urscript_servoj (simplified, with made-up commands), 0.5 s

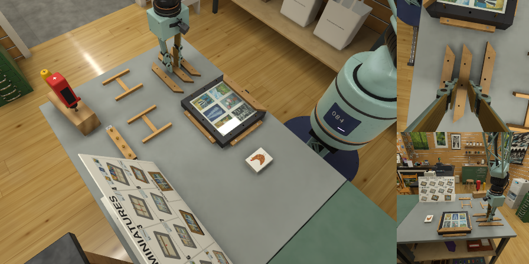R joints 47 41 99 0 40 41, 577 -577 849, 0 0 -100, 100 4 0, 27. Torso joints 29. Base. Camera 972 73 1583, -32 -39 -86, -78 62 1
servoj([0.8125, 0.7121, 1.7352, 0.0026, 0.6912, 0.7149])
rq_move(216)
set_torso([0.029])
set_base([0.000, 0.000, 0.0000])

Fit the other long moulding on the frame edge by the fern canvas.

servoj([0.7786, 0.6205, 1.7340, -0.0035, 0.7848, 0.4399])
rq_move(230)
